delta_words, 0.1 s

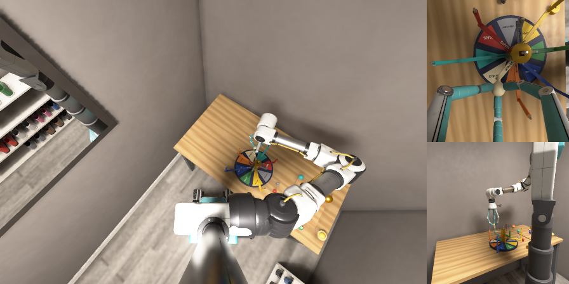R 263 1076 381, 1 100 -8, -96 -1 -28, 18, tips 0 -16 198, 14 8 199, -12 7 199. Base. Camera 2025, 0 93 36, 100 0 0

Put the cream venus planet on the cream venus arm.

R right 2 up 6 near 7 tipaway 4 tipleft 1 close 15t500508498i488493496m511495496 B500500500
